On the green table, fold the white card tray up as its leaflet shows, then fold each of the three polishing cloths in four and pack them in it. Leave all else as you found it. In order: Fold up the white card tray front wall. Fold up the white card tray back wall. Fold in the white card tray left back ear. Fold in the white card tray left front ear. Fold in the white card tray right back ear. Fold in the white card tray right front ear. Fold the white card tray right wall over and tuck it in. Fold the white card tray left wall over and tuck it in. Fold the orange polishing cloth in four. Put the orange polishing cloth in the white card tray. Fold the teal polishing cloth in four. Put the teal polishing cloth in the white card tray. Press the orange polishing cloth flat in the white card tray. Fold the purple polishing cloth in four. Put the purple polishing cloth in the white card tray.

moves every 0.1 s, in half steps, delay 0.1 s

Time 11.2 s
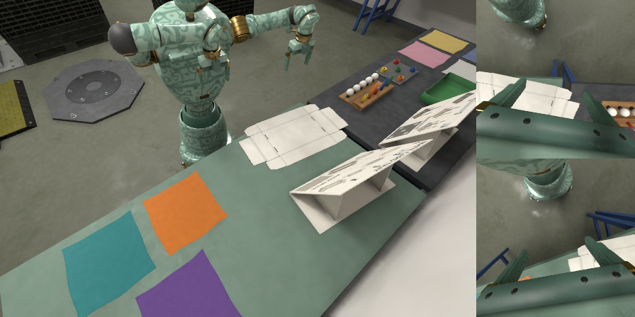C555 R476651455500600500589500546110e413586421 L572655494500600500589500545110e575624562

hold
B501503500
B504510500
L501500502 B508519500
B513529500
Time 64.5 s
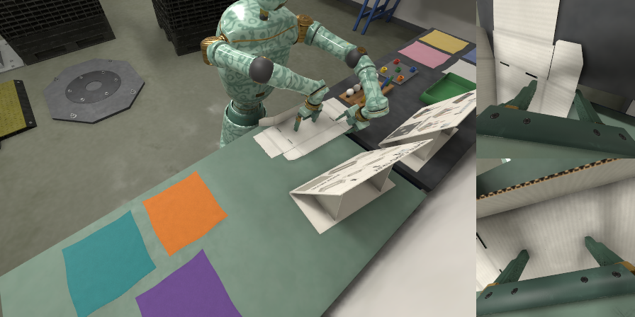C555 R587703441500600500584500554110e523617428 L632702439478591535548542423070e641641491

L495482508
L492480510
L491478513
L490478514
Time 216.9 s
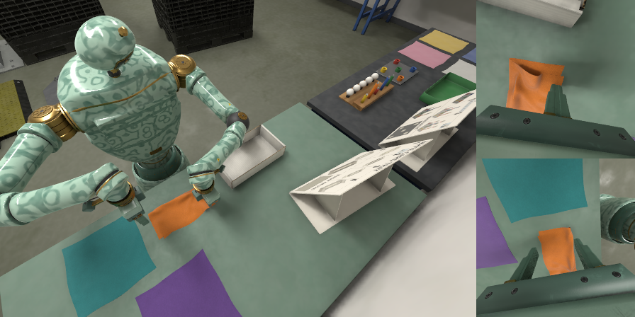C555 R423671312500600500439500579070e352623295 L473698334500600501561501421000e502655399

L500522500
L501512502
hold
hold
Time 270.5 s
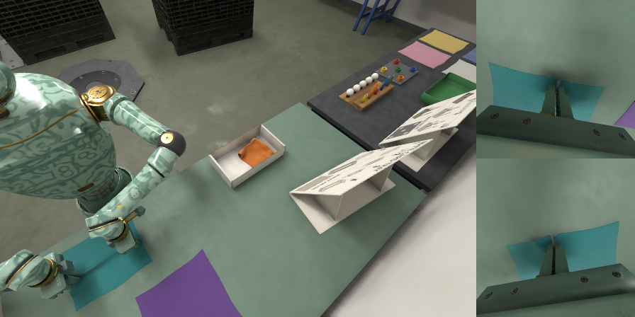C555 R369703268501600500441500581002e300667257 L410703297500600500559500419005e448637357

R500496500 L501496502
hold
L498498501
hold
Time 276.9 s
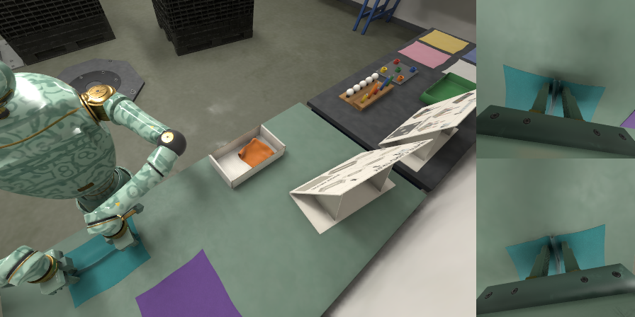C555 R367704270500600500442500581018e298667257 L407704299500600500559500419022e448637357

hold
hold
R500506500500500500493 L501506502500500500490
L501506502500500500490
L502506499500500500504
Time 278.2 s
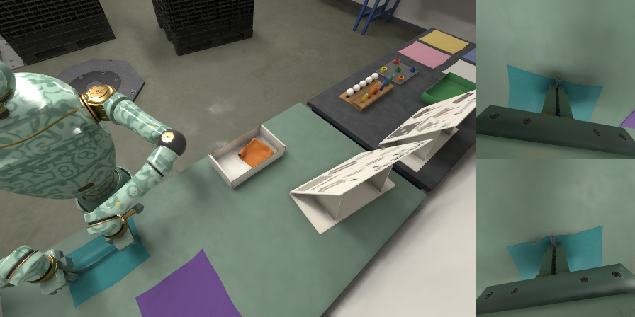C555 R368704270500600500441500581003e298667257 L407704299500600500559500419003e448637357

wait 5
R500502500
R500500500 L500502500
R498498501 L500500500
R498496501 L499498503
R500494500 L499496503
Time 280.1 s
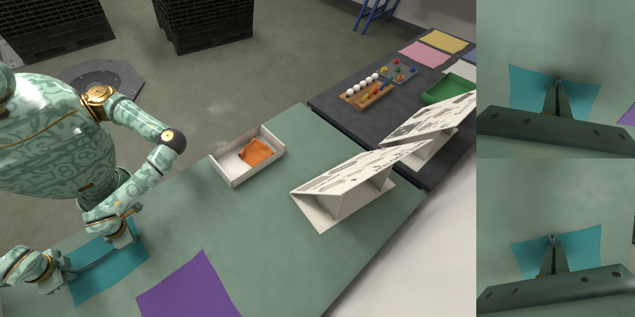C555 R368701270500600500441500581003e299664256 L407701299500600500559500420003e449635358

R500468500 L499466503
R500464500500498500500 L498464501501498502500
R500462500 L498464501
R500462500500498500500 L499464503500498500500
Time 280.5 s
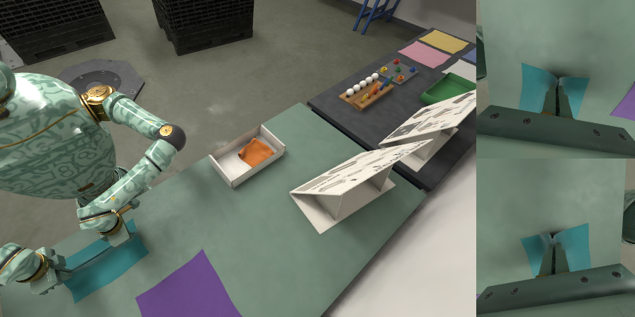C555 R368694270500600500440500580003e300659253 L407694299499600500560500420003e449631358

R502464499 L501462502
R501464497e506478494 L502462499500498500500
R501464494 L504464495
R505464492500498500500 L504464495
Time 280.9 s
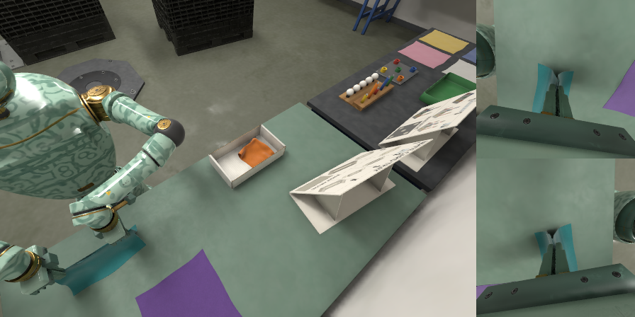C555 R368686269500600500440500580003e301652251 L408686299499600500561500421003e449625359

R507464493 L506464494
R507464493500500500500 L506466491
R508468490e503462493 L508468490
R509476485e504468495 L509474487
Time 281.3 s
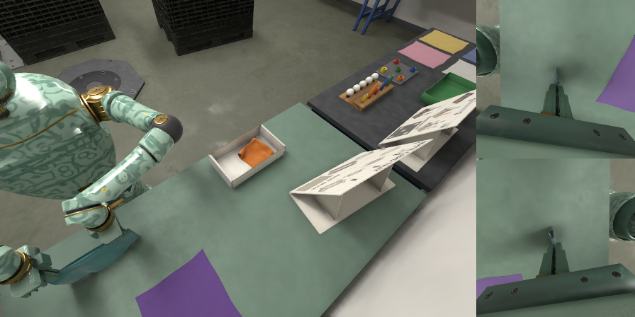C555 R370678267500600500439500579003e302646250 L409679298499600500561500421003e448620358

R513482483 L513482483
R518488479 L518488479
R519494474 L520494475
R521498473 L522498474
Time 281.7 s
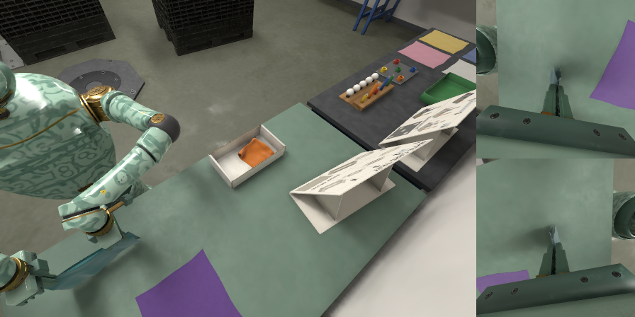C555 R373675263499600500439499579003e304641250 L412675293499600500561500421003e447618357

R521500473 L521500473
R522502472 L521500473
R522502472 L522500472
R521500473 L522500472
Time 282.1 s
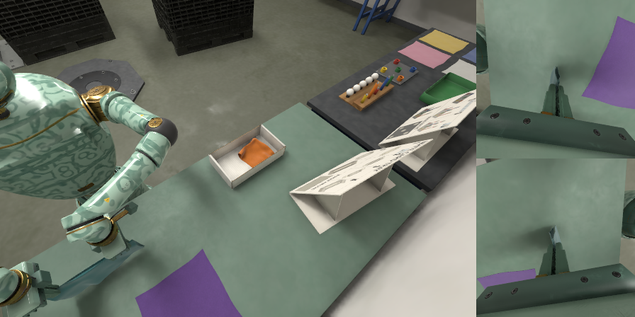C555 R378675257499600500439499579003e308641251 L417675287499600500561501421003e445620354

R521500473 L522500474
R519502474 L518502477
R513504483499500498500 L514506481
R506508491498500497500 L508510490499500498500
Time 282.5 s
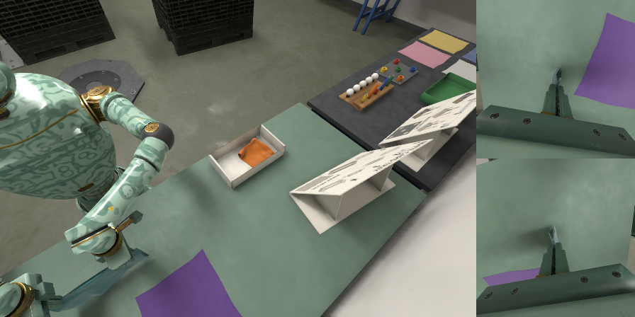C555 R382676251499600501439499579003e312642252 L421676281499600500561501421003e443621351

R498514501495500496500e495524503 L499514503495500496500
R490518511493500497500e487528501 L493518511494500494500
R487522517493500497500 L489520516495500496500
R486522519495500496500 L486522519495500496500
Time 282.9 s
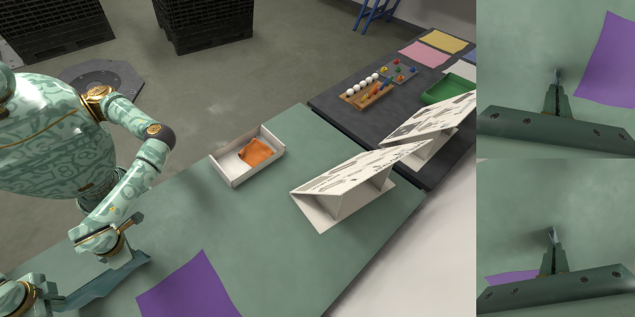C555 R381679252502600497439503579003e312646253 L421679282502600497561496421003e444623351

R485522517491500494500 L486522519491500494500
R485520517490500492500 L487520517490500492500
R487518517489500490500 L487518517489500490500
R488518515487500491500 L489518516489500490500
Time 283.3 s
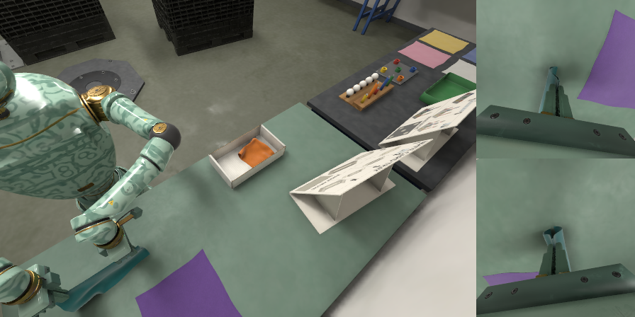C555 R379684255507599491440512579003e307652253 L418684285507599491561489421003e447625355

R488520515487500491500 L488520515487500491500
R486520516489500493500 L488520515487500491500
R487518517490500492500 L489518516489500490500
R489518516489500490500 L489516516489500490500
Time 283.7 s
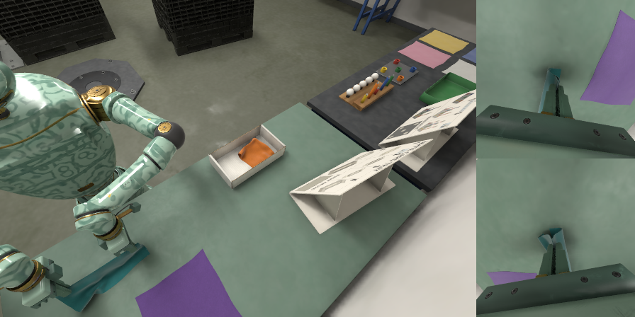C555 R376688258513597482441522577003e302657253 L416688289513597482560478423003e449628358

R488518515487500491500 L486518516489500490500
R486518516487500491500 L486518516489500490500
R486518516487500491500 L489518516487500491500
R488518515487500491500e481532512 L489518516487500491500
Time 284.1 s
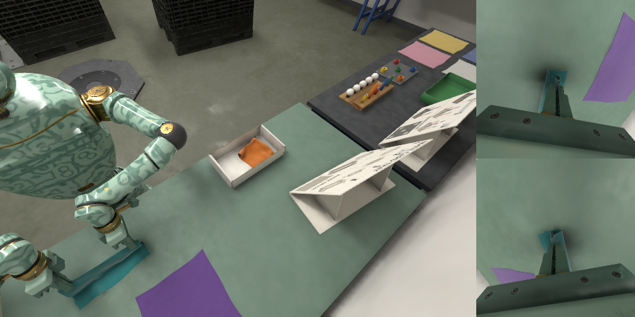C555 R374693262520594474443533575003e297662254 L413692292520594474558467425003e450629359

R489518516487500491500 L488518515489500490500
R486518516487500491500 L488518515488500489500
R486518516489500490500 L486518516488500489500
R487516517489500490500 L487516517489500490500
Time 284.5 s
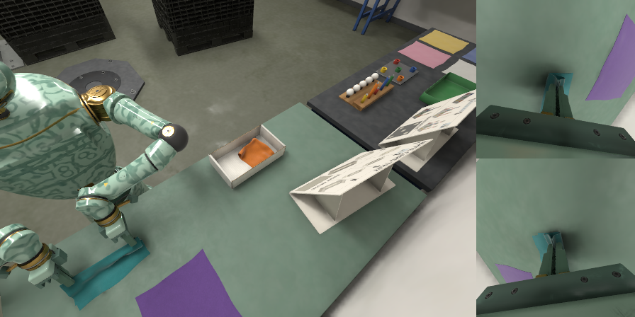C555 R371697265526590465445544571003e293669257 L411697295527590465555456429003e450632360

R486514519489500493500 L486514519489500490500
R484512520489500493500 L484512520487500491500
R482510523489500490500 L482510523487500491500
R480506525489500490500 L483506525489500490500
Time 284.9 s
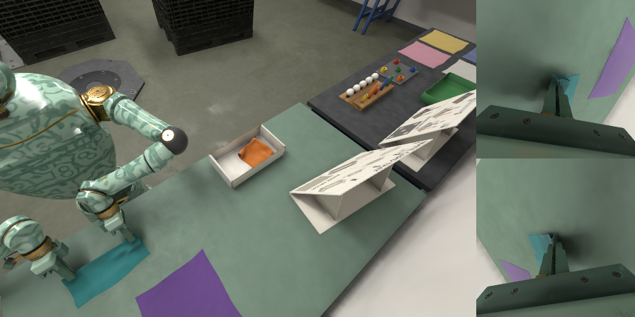C555 R368700269532585458448553567003e289673259 L408700299532585458552447433003e450635359

R483506522490500495500 L483504522492500491500
R486506519492500495500 L486504519493500493500
R490504514494500494500 L490504514495500496500
R492500510495500496500 L492502510496500498500
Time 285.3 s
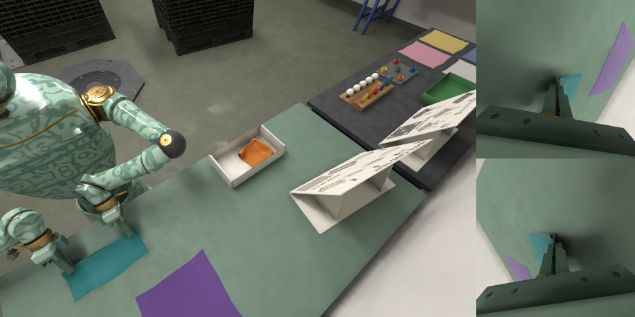C555 R365701273536580453451560564003e286677262 L404701304537580452549440437003e448637357

R494500506
L499500503499500498500
hold
hold
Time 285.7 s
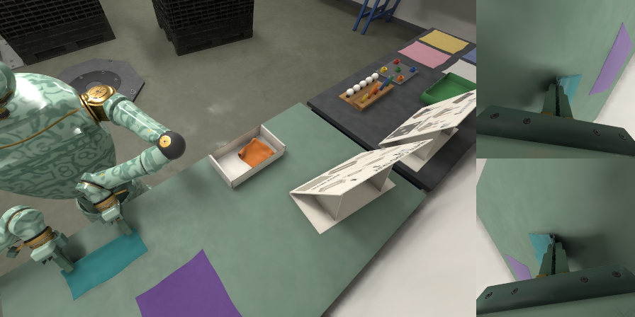C555 R364701274537579451452561563003e285678262 L404701305537579451548439437003e448637356

R500496500500500500511 L498496501500500500511
R500492500500500500521 L498494501500500500521
R498492504 L498492504
R494492509500500500504 L495492508500500500504
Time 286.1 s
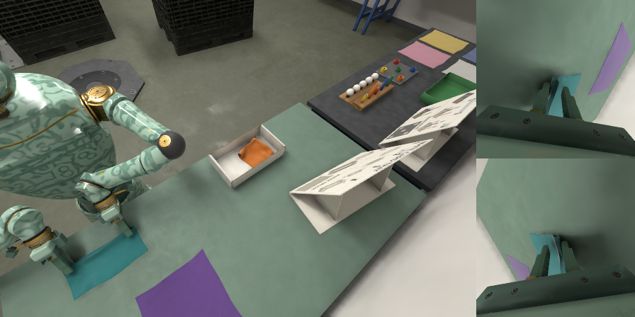C555 R364700274537579451452561563024e286677262 L403701305537579451548439437024e448637356

R490490514505500504500 L490490511504500502500
R489488516509500506500 L486486516509500506500
R487484517514500510500 L486482519515500512500
R486480519516500514506e523450469 L486480519519500514506
